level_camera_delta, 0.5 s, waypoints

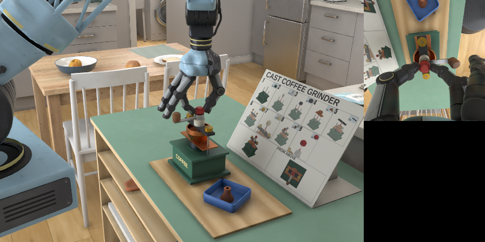R 53 443 1141, 0 100 0, -95 0 -30, 23, tips 0 -24 175, 30 108 169, 0 22 177, -30 108 170. Camera 1445, 0 39 92, 100 0 0

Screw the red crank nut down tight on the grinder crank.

R500499500500612500485t500522491i500491506m500466484r500495502
